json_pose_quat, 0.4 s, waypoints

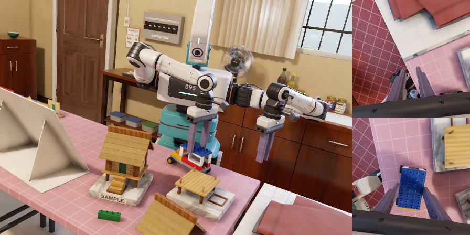R 382 99 902, 0 0 -100, 86 -51 0, 64. L 359 350 908, 0 0 -100, 86 -51 0, 27. Base. Camera 1474 228 1371, -93 -19 -31, -24 96 13
{"right": {"position": [0.382, 0.099, 0.902], "rotation": [0.001, 0.870, 0.493, 0.001], "gripper": 0.064}, "left": {"position": [0.359, 0.350, 0.908], "rotation": [0.002, -0.869, -0.495, 0.000], "gripper": 0.027}, "base": [0.000, 0.000, 0.000]}

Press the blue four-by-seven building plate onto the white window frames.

{"right": {"position": [0.381, 0.099, 0.905], "rotation": [0.002, 0.870, 0.493, 0.000], "gripper": 0.078}}
